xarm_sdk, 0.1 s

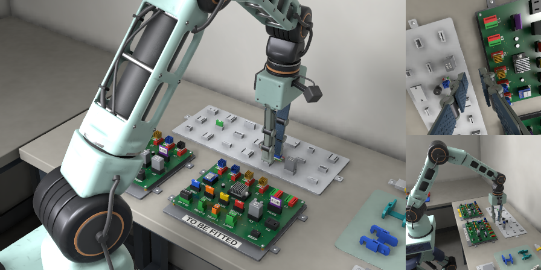R 518 -10 74, -2 0 -100, -100 -5 2, 24. Base. Camera -336 -493 749, 66 51 -55, 63 -78 3
arm.set_servo_cartesian([518.3, -10.1, 73.7, 178.7, 0.0, -87.0])
arm.set_gripper_position(148)
base.move(0.0, 0.0, 0.0)

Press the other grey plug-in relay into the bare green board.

arm.set_servo_cartesian([545.4, -25.7, 72.4, 179.5, 0.1, -87.2])
base.move(0.1, -0.2, 0.0)
